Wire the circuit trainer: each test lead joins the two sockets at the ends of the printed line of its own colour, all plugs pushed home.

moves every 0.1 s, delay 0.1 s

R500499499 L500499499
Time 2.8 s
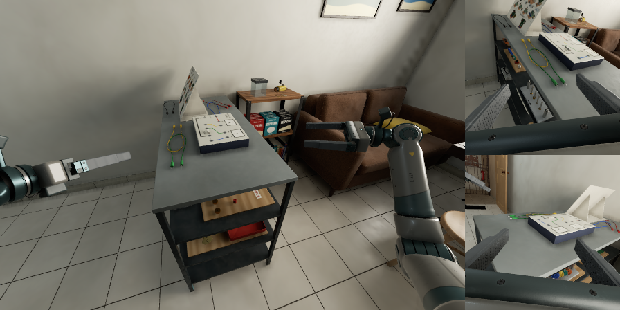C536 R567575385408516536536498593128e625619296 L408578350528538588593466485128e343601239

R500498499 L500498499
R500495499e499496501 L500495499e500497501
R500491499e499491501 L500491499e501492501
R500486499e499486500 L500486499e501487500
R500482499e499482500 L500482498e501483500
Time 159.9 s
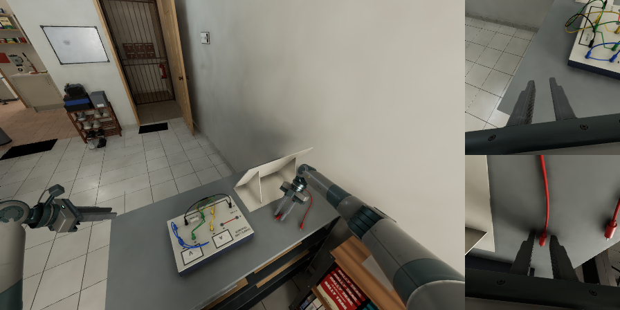C536 R559691375456583466562500421023e603615317 L382643348538574555583500444028e378643245

hold
hold
hold
R499493498
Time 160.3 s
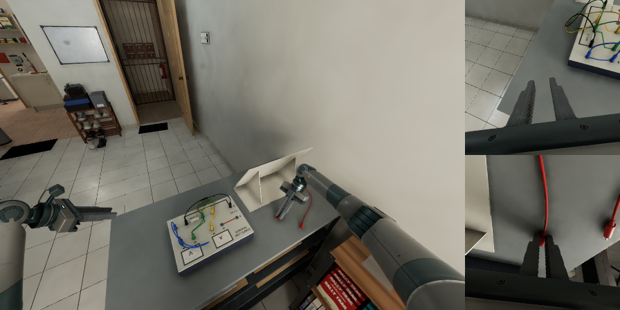C536 R560691376456583465562500421011e603615317 L382643348538574555583500444028e378643245

R499486498501500501500
R500477498502497503500
R501472498504493505500
R501469499507489508500
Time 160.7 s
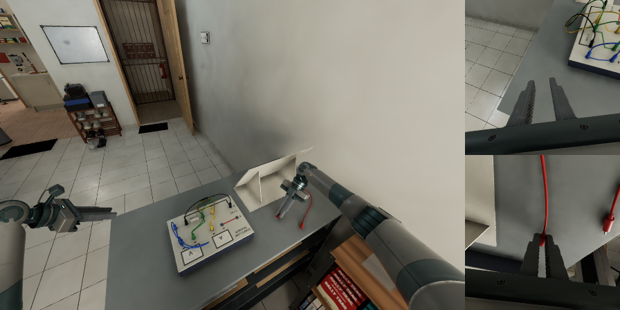C536 R559686375456583466563502422011e605614316 L382643348538574555583500444028e378643245

R500468499509485510500
R500468499510484511500
R500468499511483511500
R500468498511483511500
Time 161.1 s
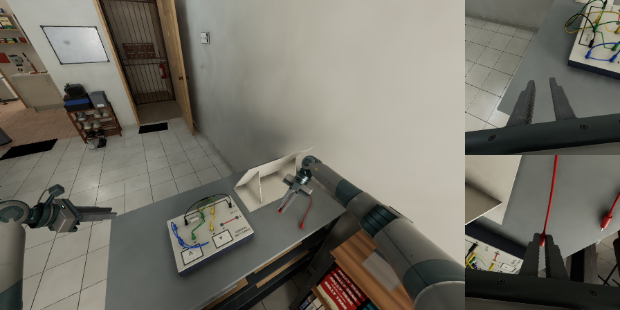C536 R559674375452581467576520438011e611611315 L382643348538574555583500444028e378643245

R500467498512483511500
R498468498512484511500
R496469497512484511500
R494469496512484511500
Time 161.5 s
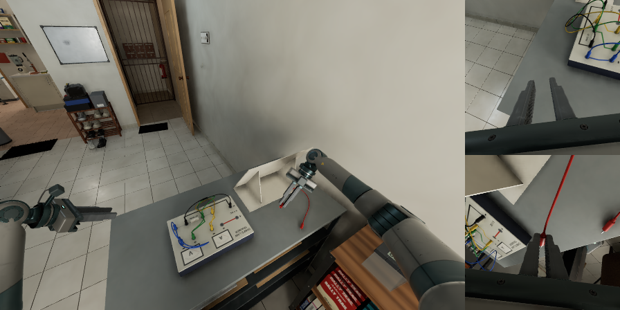C536 R559663375448579469582538458011e616608313 L382643348538574555583500444028e378643245

R491470495512484511500
R489471494513484511500e502500498
R486473493513484511500
R482476492513484511500
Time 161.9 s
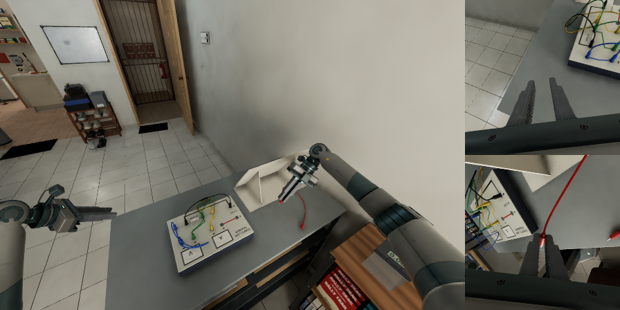C536 R556654374444577470583552479011e617607312 L382643348538574555583500444028e378643245

R479479491513484511500
R476483490514485511500
R474486489514485511500
R473490488514485510500
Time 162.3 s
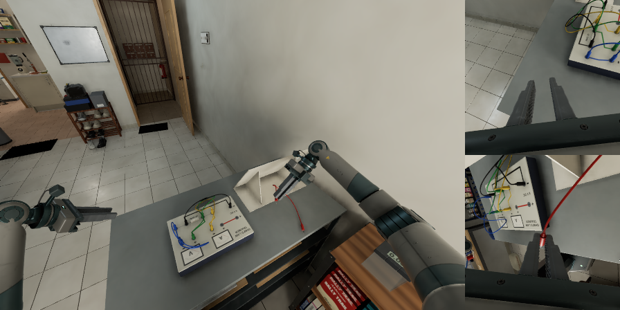C536 R547647370439574472576565507011e618609311 L382643348538574555583500444028e378643245

R473493488514485510500
R472496488515485510500
R472497488515485510500
R471498489515486510500
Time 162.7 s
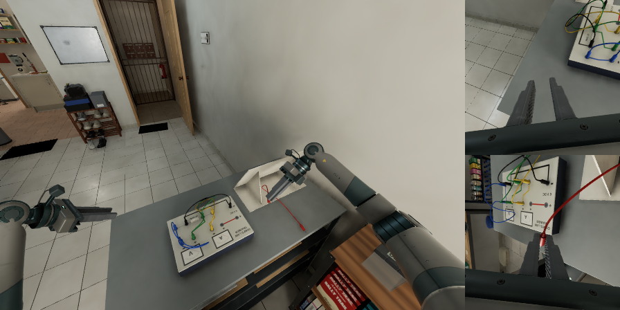C536 R537646367436572473564570533011e616613309 L382643348538574555583500444028e378643245

R471498489515486510500
R471499490516486510500
R471499490516486510500
R471499491516486510500
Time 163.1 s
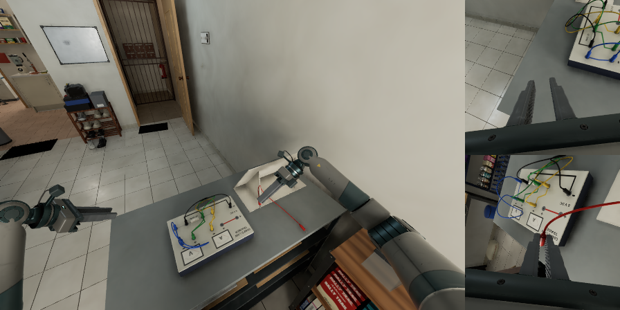C536 R527646363432569475548568556011e614617308 L382643348538574555583500444028e378643245

R470499492516486510500
R470498496517487509500
R470499498517487509500
R472500504517487509500
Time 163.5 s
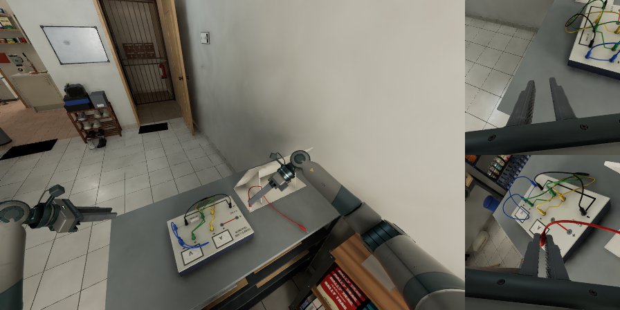C536 R517645362429566476532561573011e610620308 L382643348538574555583500444028e378643245

R474503509517487509500
R479510511517488509500
R485518510517488509500e481513500
R490525507518488508500e485515495
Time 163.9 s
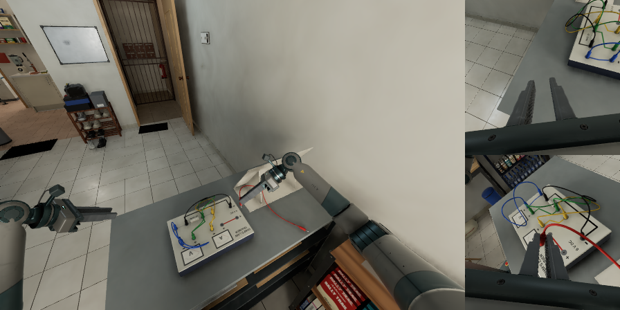C536 R509648365425563478513546588011e604623310 L382643348538574555583500444028e379643245

R494527505518488508500e487515493
R496528503519489508500
R498530502519489508500
R498530501519489508500
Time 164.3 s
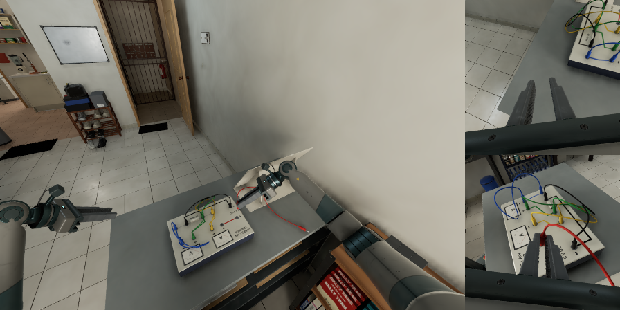C536 R506657367422559480495527596011e600629307 L382643348538574555583500444028e379643245

R499529500518489508500
R500525500516490507500
R501519499513492505500
R501510500
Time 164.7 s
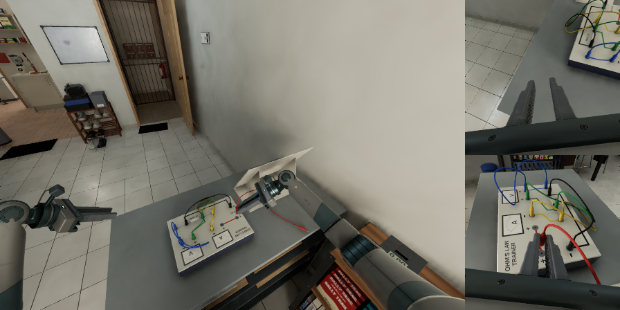C536 R506668367419556481481505598011e598633303 L382643348538574555583500444028e378643245

hold
R500500499501500500500
R500499499501500500500
hold
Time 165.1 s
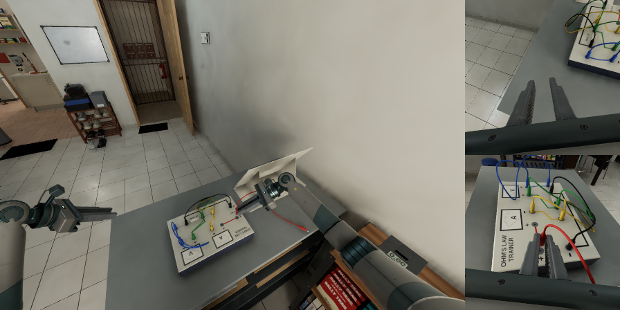C536 R505669367419556482479500598011e597634303 L382643348538574555583500444028e379643245

hold
R501504499
R502509499
R501511499
